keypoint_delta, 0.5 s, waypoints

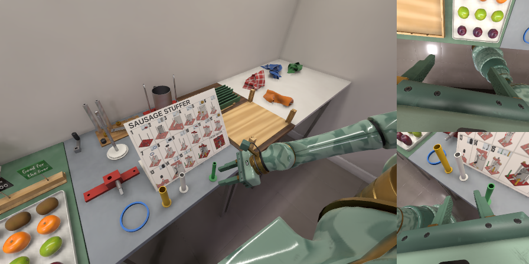R 84 499 299, -78 63 6, 8 -1 100, 45. L -511 283 -79, 0 100 1, 87 0 49, 110. Base. Camera 626, 0 69 72, 100 0 0

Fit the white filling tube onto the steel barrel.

R474535476474470529490470527 L500500501500500498500499498 B500500499
